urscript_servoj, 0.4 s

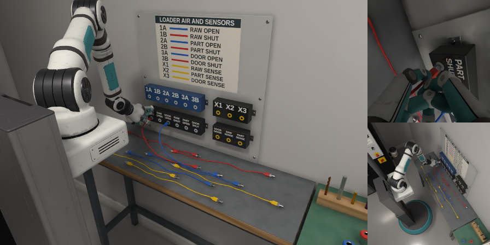R joints -34 58 107 45 -36 57, 628 259 999, 74 0 -68, 21 -95 23, 15, tips 0 -6 144, -13 4 120, 15 22 108, -8 11 150, 20 7 92. Torso joints 933. Base. Camera -322 -642 1646, 73 51 -46, 55 -83 -4
servoj([-0.5923, 1.0203, 1.8635, 0.7822, -0.6269, 1.0033])
rq_move(231)
set_thumb([0.000, -0.006, 0.144])
set_index([-0.013, 0.004, 0.120])
set_middle([0.015, 0.022, 0.108])
set_ring([-0.008, 0.011, 0.150])
set_little([0.020, 0.007, 0.092])
set_torso([0.933])
set_base([0.000, 0.000, 0.0000])

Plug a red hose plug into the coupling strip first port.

servoj([-0.5729, 1.0331, 1.8166, 0.7886, -0.6087, 0.9748])
rq_move(254)
set_thumb([0.000, -0.005, 0.142])
set_index([-0.014, 0.004, 0.118])
set_middle([0.016, 0.022, 0.108])
set_ring([0.000, -0.002, 0.142])
set_little([0.020, 0.007, 0.093])
